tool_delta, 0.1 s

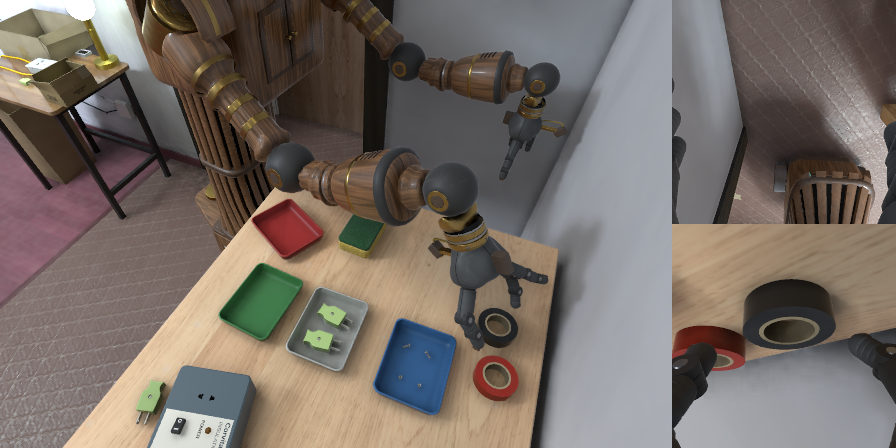R 236 594 317, 38 82 -43, 74 0 67, 85, tips 0 -54 145, 23 102 130, 0 49 147, -23 102 130. L 460 735 875, 0 100 0, -54 0 -84, 126, tips 0 76 145, 23 -74 147, 0 -74 147, -23 -74 147. Camera 1433, -3 75 66, 100 3 0

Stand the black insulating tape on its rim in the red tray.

R499501501500500500501t500500500i500503496m500500500r500503496 L500499499
